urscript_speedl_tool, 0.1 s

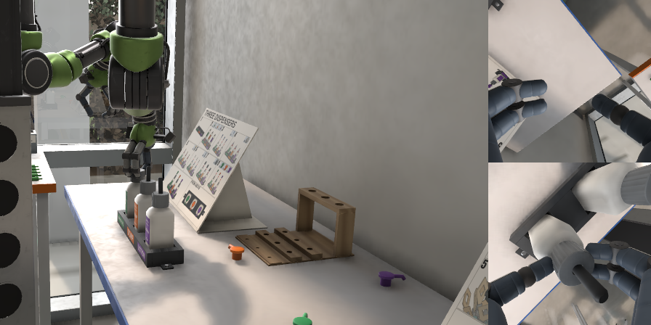R -251 341 1371, -8 92 -38, -18 -39 -90, 30, tips 0 -23 128, 12 24 130, -12 23 130. L -406 223 1617, 0 100 0, -90 0 43, 45, tips 0 32 130, 12 -31 131, -12 -31 131. Base. Camera 464, 1 20 98, 100 -5 0

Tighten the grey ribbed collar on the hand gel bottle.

speedl(in_tool([-0.008, -0.002, 0.000, 0.00, -0.75, 1.76]), a=5) # right
rq_move(226) # right
set_thumb([0.000, 0.000, 0.000]) # right
set_index([0.000, 0.000, 0.000]) # right
set_middle([0.000, 0.000, 0.000]) # right
speedl(in_tool([0.000, 0.000, 0.000, 0.00, 0.00, 0.00]), a=5) # left
rq_move(164) # left
set_thumb([0.000, 0.000, 0.000]) # left
set_index([0.000, 0.000, 0.000]) # left
set_middle([0.000, 0.000, 0.000]) # left
set_base([0.000, 0.000, 0.00])
